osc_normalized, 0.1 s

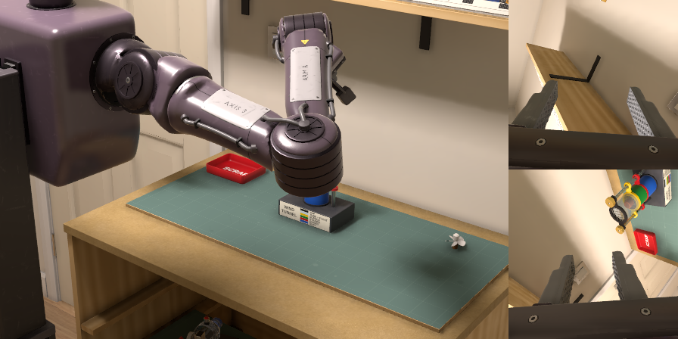R 489 -236 399, 74 37 -56, -66 27 -70, 40. L 528 177 313, 56 -83 0, 78 53 -32, 74. Base. Camera -756 -1175 910, 68 61 -40, 67 -74 0

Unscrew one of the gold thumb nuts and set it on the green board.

[0.018, -0.016, -0.030, -0.071, -0.170, 0.144, 0.28, 0.074, -0.099, -0.075, 0.022, -0.198, -0.014, -0.35, 0.000, 0.000, 0.000]
